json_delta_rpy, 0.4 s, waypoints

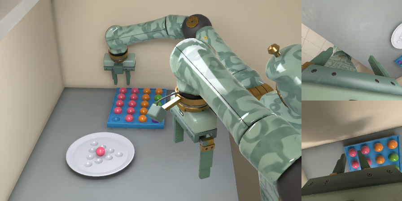R 342 -777 65, -11 -23 -97, -91 42 0, 36. L 407 -66 282, 0 0 -100, 0 -100 0, 110. Base. Camera 704 502 813, -30 -79 -53, -93 36 -1

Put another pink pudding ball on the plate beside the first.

{"right": {"position": {"x": -1.0, "y": -0.4, "z": -23.2}, "rotation": {"roll": -0.4, "pitch": 0.5, "yaw": 0.0}}, "left": {"position": {"x": -0.1, "y": 0.0, "z": 0.0}}}
